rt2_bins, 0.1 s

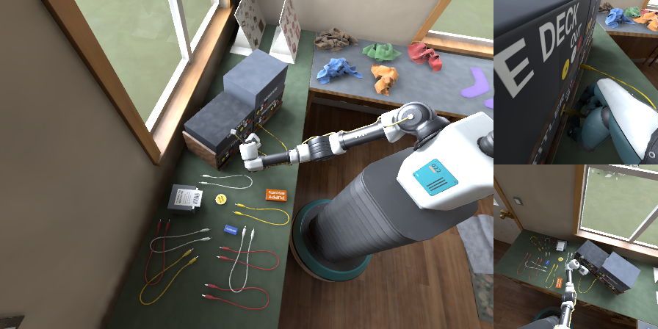R 441 -580 47, 21 -42 -89, -89 -45 0, 0, tips 17 35 106, 19 56 108, 6 45 64, -10 42 57, -22 42 52. Base. Camera 731 34 1054, -22 -43 -88, -92 40 3

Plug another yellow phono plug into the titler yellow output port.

0 129 127 128 128 128 127 255 128 128 128 128 128 128 128 128 127 128 128 128 128 128 128 128 128 128
